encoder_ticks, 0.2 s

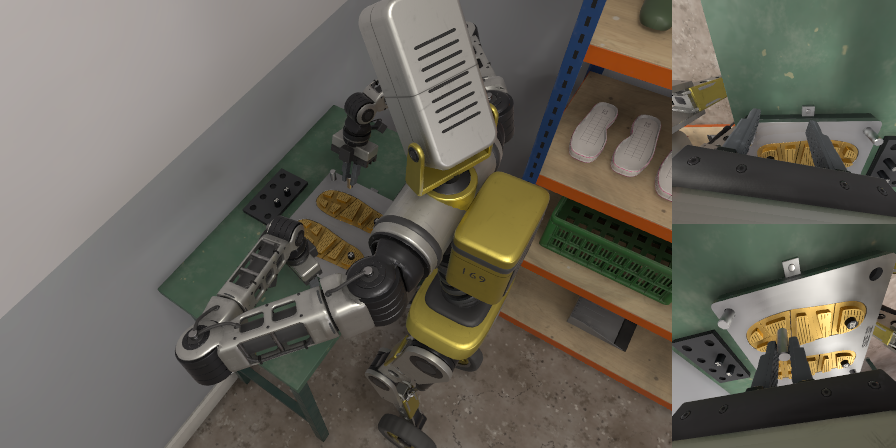R joints 76 57 -95 122 81 -64 -22, 359 -151 111, 3 29 -96, -100 7 -1, 15. L joints 77 51 -99 132 72 -77 -25, 293 148 103, -3 -7 -100, 96 -29 0, 60. Torso joints 457. Base. Camera -154 539 1169, 36 -43 -83, -83 -55 -8
2915,2701,963,3434,2964,1325,1797,15,2919,2633,918,3552,2873,1170,1769,60,457,0,0,2048

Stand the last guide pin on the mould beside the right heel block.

2902,2764,935,3542,2973,1306,1612,10,2953,2656,931,3543,2905,1134,1733,60,458,0,0,2048
